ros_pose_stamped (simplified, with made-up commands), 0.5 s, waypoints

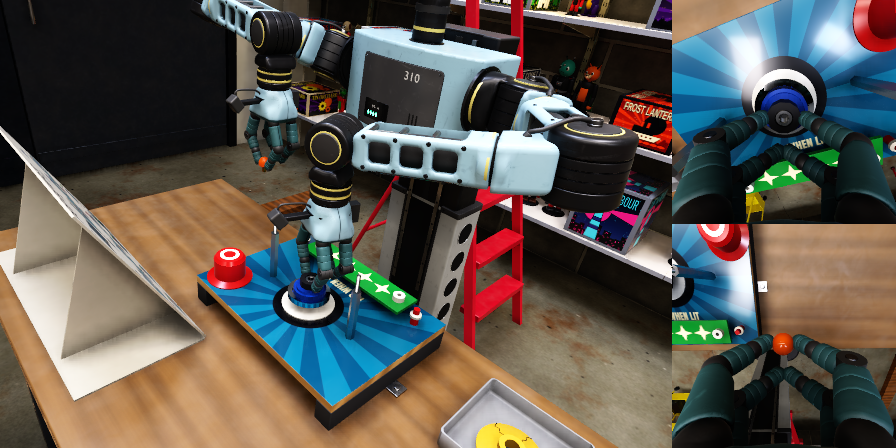R 355 -83 201, 0 0 -100, 0 -100 0, 16, tips 19 -17 131, 19 15 130, -19 6 128, -19 -6 128. L 425 153 104, 0 0 -100, -31 -95 0, 26, tips 18 21 130, 19 -21 131, -19 -6 125, -19 5 125. Base. Camera 850 576 534, -63 -60 -49, -73 68 10
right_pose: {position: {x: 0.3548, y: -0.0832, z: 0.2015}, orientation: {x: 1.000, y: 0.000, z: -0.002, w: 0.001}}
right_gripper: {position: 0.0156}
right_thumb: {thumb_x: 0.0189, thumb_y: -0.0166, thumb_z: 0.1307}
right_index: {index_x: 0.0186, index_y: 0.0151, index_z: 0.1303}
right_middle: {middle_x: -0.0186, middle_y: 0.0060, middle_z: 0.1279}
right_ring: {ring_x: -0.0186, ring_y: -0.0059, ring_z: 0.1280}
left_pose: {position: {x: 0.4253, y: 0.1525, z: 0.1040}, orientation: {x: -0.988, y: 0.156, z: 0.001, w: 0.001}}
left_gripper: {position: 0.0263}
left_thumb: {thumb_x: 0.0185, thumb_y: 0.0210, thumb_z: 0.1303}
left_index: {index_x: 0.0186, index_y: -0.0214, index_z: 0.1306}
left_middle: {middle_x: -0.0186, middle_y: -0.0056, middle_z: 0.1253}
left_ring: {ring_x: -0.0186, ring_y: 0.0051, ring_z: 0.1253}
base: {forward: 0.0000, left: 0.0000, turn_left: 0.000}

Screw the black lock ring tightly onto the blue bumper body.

right_pose: {position: {x: 0.3546, y: -0.0831, z: 0.2015}, orientation: {x: 1.000, y: 0.000, z: -0.001, w: 0.001}}
right_gripper: {position: 0.0002}
right_thumb: {thumb_x: 0.0193, thumb_y: -0.0075, thumb_z: 0.1273}
right_index: {index_x: 0.0176, index_y: 0.0001, index_z: 0.1243}
right_middle: {middle_x: -0.0186, middle_y: -0.0009, middle_z: 0.1246}
right_ring: {ring_x: -0.0186, ring_y: 0.0009, ring_z: 0.1247}
left_pose: {position: {x: 0.4426, y: 0.1652, z: 0.1043}, orientation: {x: -0.707, y: 0.707, z: 0.001, w: 0.000}}
left_gripper: {position: 0.0117}
left_thumb: {thumb_x: 0.0184, thumb_y: -0.0021, thumb_z: 0.1206}
left_index: {index_x: 0.0186, index_y: 0.0117, index_z: 0.1146}
left_middle: {middle_x: -0.0186, middle_y: 0.0092, middle_z: 0.1166}
left_ring: {ring_x: -0.0186, ring_y: -0.0089, ring_z: 0.1166}
base: {forward: -0.0001, left: 0.0002, turn_left: 0.000}
